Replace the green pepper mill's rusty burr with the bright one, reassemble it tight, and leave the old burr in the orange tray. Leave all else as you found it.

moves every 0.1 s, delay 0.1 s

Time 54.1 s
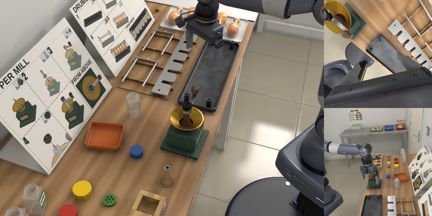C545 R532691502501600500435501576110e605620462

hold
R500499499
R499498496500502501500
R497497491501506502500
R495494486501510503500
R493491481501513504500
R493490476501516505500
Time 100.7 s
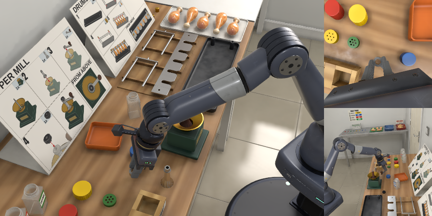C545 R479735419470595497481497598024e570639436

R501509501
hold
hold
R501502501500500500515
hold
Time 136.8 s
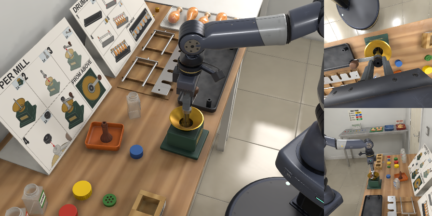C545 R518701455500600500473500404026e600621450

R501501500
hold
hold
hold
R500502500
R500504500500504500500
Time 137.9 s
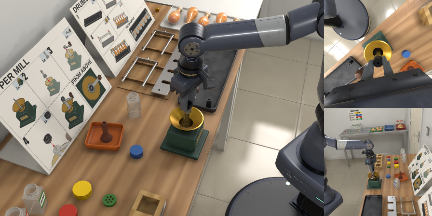C545 R518702455500600500427500432026e600621450

R501502500499556500500
R501502500499555500500
R501502500499556500500
R501502500499556500500
R501502500500556500500
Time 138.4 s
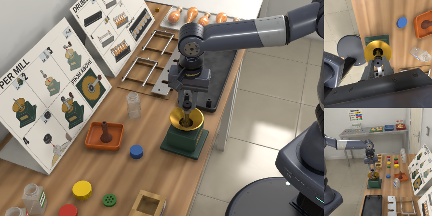C545 R518702455500600500405500530026e600621450

R501502500500556500500
R501502500499555500500
R501502500499556500500
R501502500499556500500
R501502500499557500500
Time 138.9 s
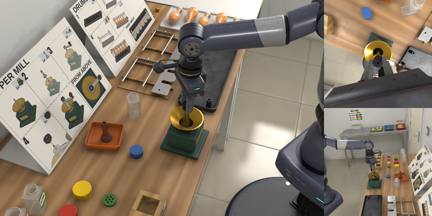C545 R518702455500600500477500597026e600621450

R501502500499556500500
R501503500499555500500
R501503500499556500500
R501503500499555500500
R501503500499556500500
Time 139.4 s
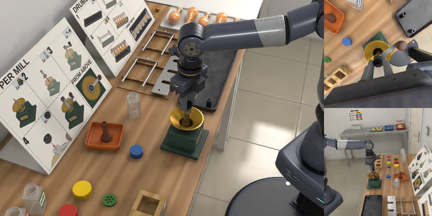C545 R518702456500600500574500568026e600621450

R501503500499556500500
R501503500499555500500
R501503500500555500500
R501503500500556500500
R501503500500556500500
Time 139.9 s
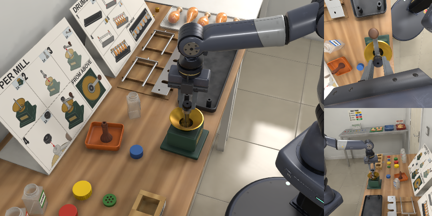C545 R518702456500600500595500470026e600621450

R501503500500555500500
R500503500500555500500
R500503500500553500500
R500503500500533501500
hold
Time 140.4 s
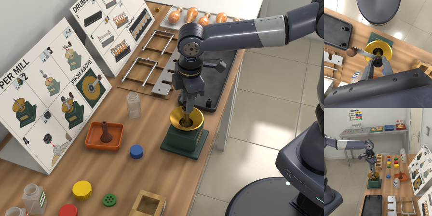C545 R518702455501600500524500403026e599621450

R500503500500502500500
hold
R500503500500500500513
R500502500
R500499500500496500500
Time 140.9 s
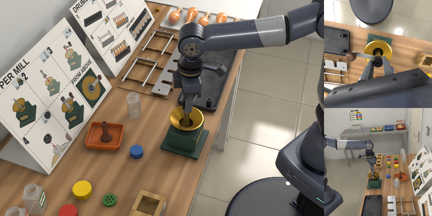C545 R518703455500600500514500401031e600621450

R501497500500475500500
R501499500500453500500
R500500500500443500500
R500500500500441500500
R501499500500441500500
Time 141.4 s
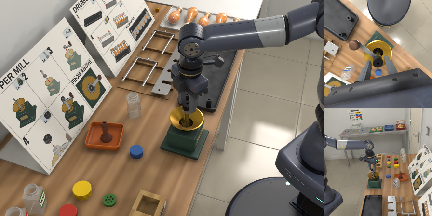C545 R518703455500600500566500425039e600621450

R501499500500440500500
R500500500500441500500
R500500500500441500500
R500500500500442500500
R501500500500441500500
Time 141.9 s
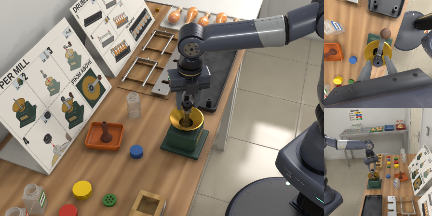C545 R518703455500600500596500528039e600621450

R501500501500441500500
R500499501500441500500
R500499500500441500500
R500500500500440500500
R501500500500441500500
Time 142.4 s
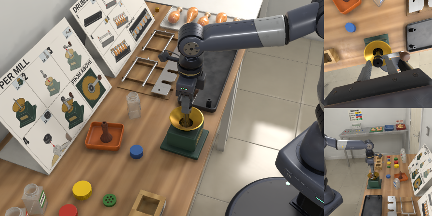C545 R518702455500600500517500599039e600621450

R501500500500441500500
R501500500501440500500
R500500500501442501500
R500499500500441500500
R500499500500441500500
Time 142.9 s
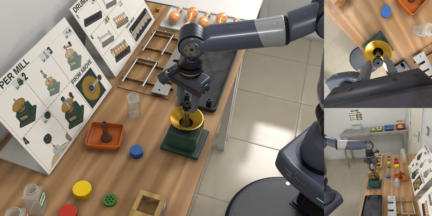C545 R518703455500600500418500558039e600621450

R500500500500441500500
R501500500500446500461
R501500500500466500500
hold
hold
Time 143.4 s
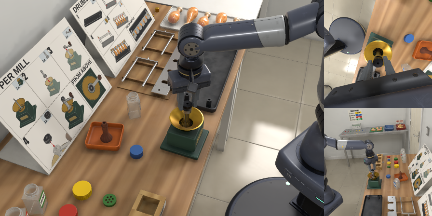C545 R518703455500600500406500466028e600621450

R501499500500504500500
R501499500500525500500
R501499500500547500500
R501499500500557500500
R501499500500559500500
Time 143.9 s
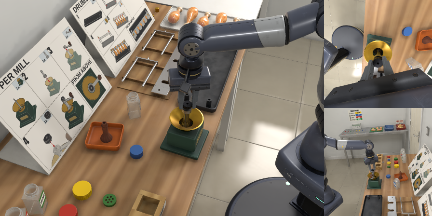C545 R518703455500600500400500501027e600621450

R501500500500560500500
R501500500500560500500
R501500500500558500500
R501500500500559500500
R501500500500559500500
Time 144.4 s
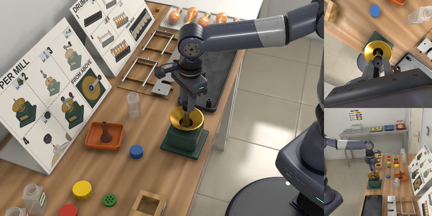C545 R518703455500600500457500590027e600621450

R501500500500560500500
R501500500499560500500
R501500500499558500500
R501500500500559500500
R501500500500560500500
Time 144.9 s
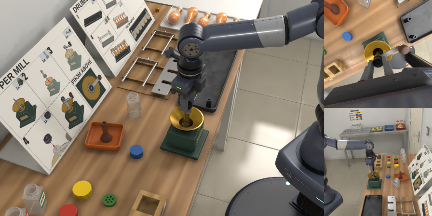C545 R518703455500600500562500578027e600621450

R501500500499559500500
R501500500500559500500
R501500500500560500500
R501500500500559501500
R501500500500559500500
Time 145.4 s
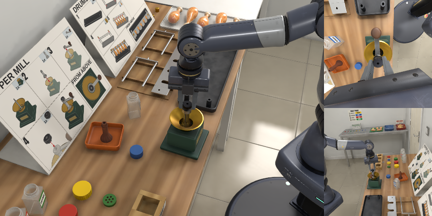C545 R518703455501600500597499477027e599621450

R500500500500559500500
R500500500500559501500
R500500500500556501500
R500500500500534500500
R500500500500511500500
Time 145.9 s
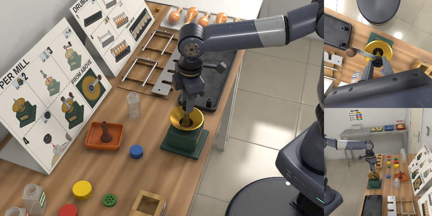C545 R518703455500600500523500403027e600621450

hold
hold
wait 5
R500500500500500500512
hold
hold
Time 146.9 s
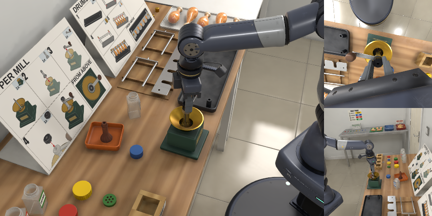C545 R518703455500600500513500401028e599621450

hold
R500499501500487500500
R500499501500463500500
R501500500500447500500
R501500500500441500500
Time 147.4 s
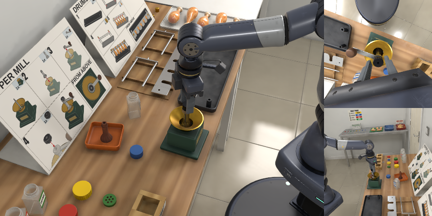C545 R518703456500600500538500408039e599621450

R500500500500440500500
R500500500500441500500
R501500500500440500500
R501499500500441500500
R500499500500442500500
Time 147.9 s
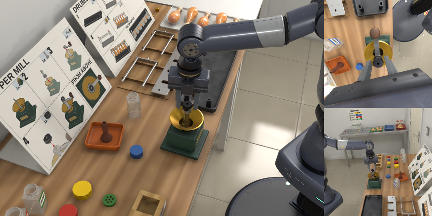C545 R518703456501600500600499495039e599621450

R500499500500441500500
R500500500500440500500
R501500500500440500500
R501500500500441500500
R500499500500441500500
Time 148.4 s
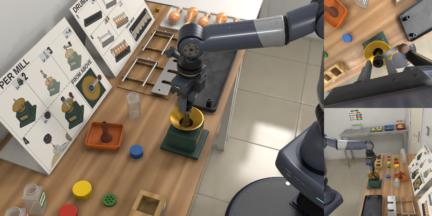C545 R518703455500600500548500588039e599621450

R500499500500442500500
R501500500500440500500
R501500500500442500500
R500500500500442500500
R500500500500441500500
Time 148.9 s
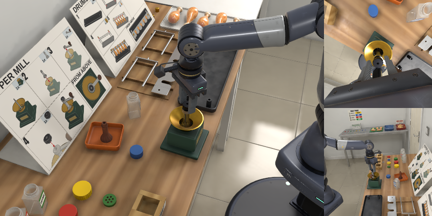C545 R518703455500600500442501582039e599621450

R500500501501441501500
R501499501501441501500
R501499500500441500500
R500500500500455500461
R500500500500478500500
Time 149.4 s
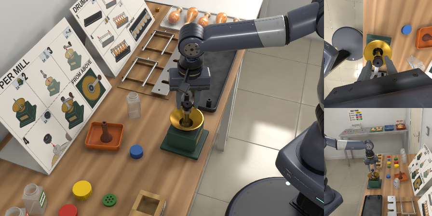C545 R518703456500600500401500483039e600621450

hold
hold
hold
hold
R500499500500513500500
R500499500500537500500
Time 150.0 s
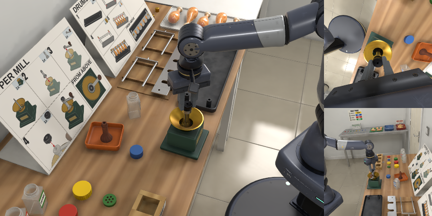C545 R518703456500600500406500465026e599621450

R500499500500553500500
R500499500500558500500
R500499500500559500500
R500499500500559500500
R500499500500559500500
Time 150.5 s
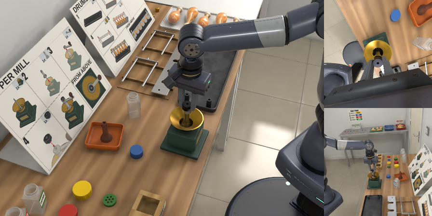C545 R518703456500600500416500554026e600621450

R500499500499560500500
R499500500499559500500
R499500500500559500500
R499500500500559501500
R499500500500560501500
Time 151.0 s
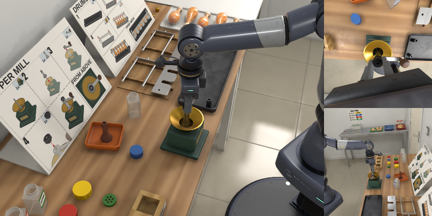C545 R518703455501600500511500599026e599621450

R499500501499559500500
R499500501499559501500
R499500501500560501500
R500500501500559501500
R500500501500560501500
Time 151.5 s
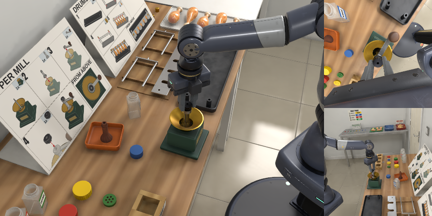C545 R518703455501600500594499533026e599621450

R500500501500559500500
R500500501500559500500
R500500501500558500500
R500500501500559500500
R501500501500559500500
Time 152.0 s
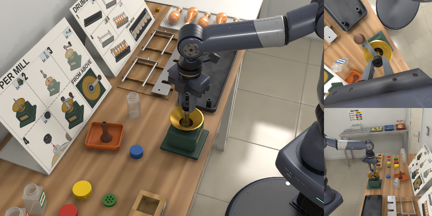C545 R518703455500600500570499429026e599621450

R501500501500545500500
R501500501500522500500
hold
hold
R501500501500500500513
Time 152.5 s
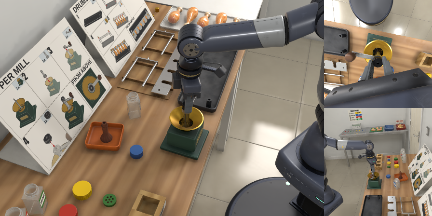C545 R518703455500600500513500401026e599621450

R501499501
hold
hold
R500499499500495500500
R500499499500475500500
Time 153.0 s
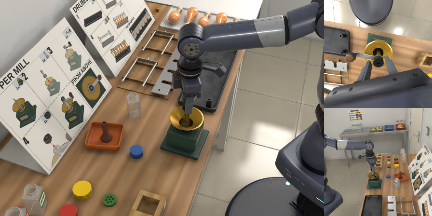C545 R518703456500600500513500401039e599621450

R500500500500453500500
R501500500500443500500
R501500500500442500500
R500500500500441500500
R500500500500440500500
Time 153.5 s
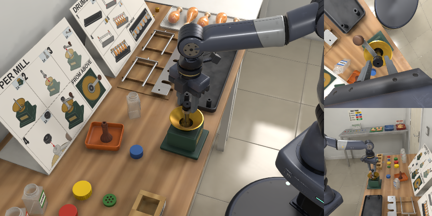C545 R518703455500600500581499441039e599621450

R500499500500440500500
R501499500500441501500
R501500500500441501500
R501500501500441500500
R500499501501441500500
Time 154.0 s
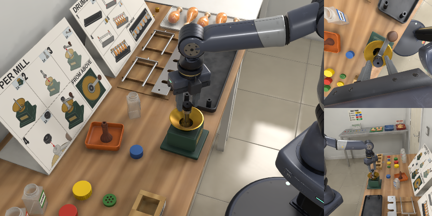C545 R518703455500600500588500548039e600621450

R500499500501441500500
R501500499500441500500
R500500500500440500500
R500499501500442500500
R501500500501441500500
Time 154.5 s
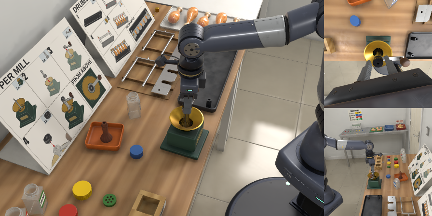C545 R518703455500600500495500600039e600621450

R501500500501441500500
R500499500500441500500
R500499500500441500500
R500500500501442500500
R501500500501441500500
